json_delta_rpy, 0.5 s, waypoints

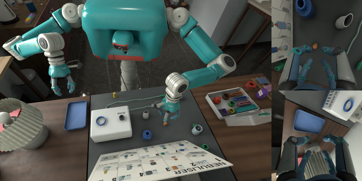R 412 -248 191, 43 3 -90, 89 -16 42, 50, tips 0 -32 123, 31 0 123, 0 32 123, -31 0 123. L 445 248 72, 18 -1 -98, -35 -94 -5, 37, tips 0 25 123, 25 0 123, 0 -25 123, -25 0 123. Base. Camera 771 113 696, -60 -4 -80, -8 100 0

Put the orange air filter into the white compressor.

{"right": {"position": {"x": 0.0, "y": -0.1, "z": 0.0}, "grip": 0.39, "thumb": {"thumb_x": 0.0, "thumb_y": -0.4, "thumb_z": 0.6}, "index": {"index_x": 0.3, "index_y": 0.0, "index_z": 0.1}, "middle": {"middle_x": 0.0, "middle_y": 0.0, "middle_z": -0.4}, "ring": {"ring_x": -0.3, "ring_y": 0.0, "ring_z": 0.1}}, "left": {"position": {"x": 16.5, "y": 0.0, "z": -44.8}, "rotation": {"roll": 1.0, "pitch": 9.7, "yaw": -2.3}, "grip": 0.18, "thumb": {"thumb_x": 0.0, "thumb_y": -1.6, "thumb_z": 0.2}, "index": {"index_x": -2.3, "index_y": 0.0, "index_z": -0.2}, "middle": {"middle_x": 0.0, "middle_y": 2.3, "middle_z": -0.3}, "ring": {"ring_x": 2.3, "ring_y": 0.0, "ring_z": -0.3}}}
